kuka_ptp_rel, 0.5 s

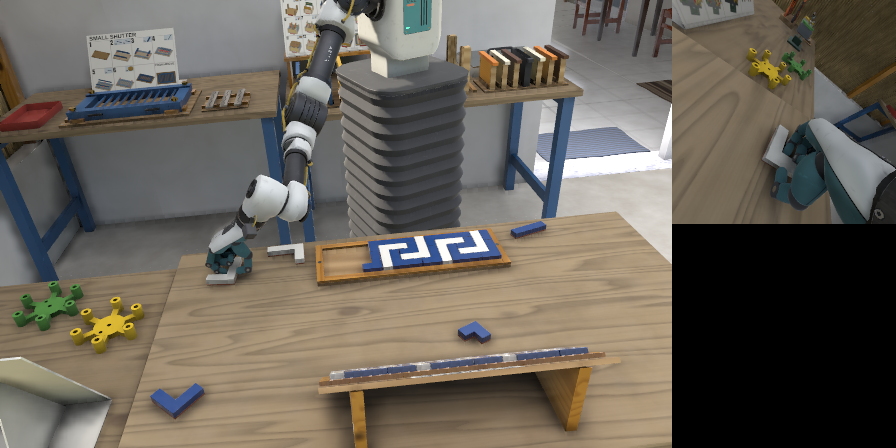R joints 24 36 44 -4 -80 100, 348 -667 826, 0 0 -100, -47 -88 0, 10, tips 17 28 106, 18 63 108, 7 44 74, -10 40 66, -21 39 59. Torso joints 423. Base. Camera 1357 -795 1536, -80 31 -52, 41 91 -8

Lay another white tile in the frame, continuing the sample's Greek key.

PTP_REL {A1 -2.31, A2 1.43, A3 6.84, A4 2.01, A5 -4.99, A6 -0.17}
GRIP(0.0)
SET_thumb({thumb_x 1.7, thumb_y 13.3, thumb_z -5.4})
SET_index({index_x 2.4, index_y -10.6, index_z -5.3})
SET_middle({middle_x 0.0, middle_y 0.1, middle_z -5.8})
SET_ring({ring_x 0.2, ring_y -0.5, ring_z -5.3})
SET_little({little_x 1.5, little_y 0.0, little_z -3.7})
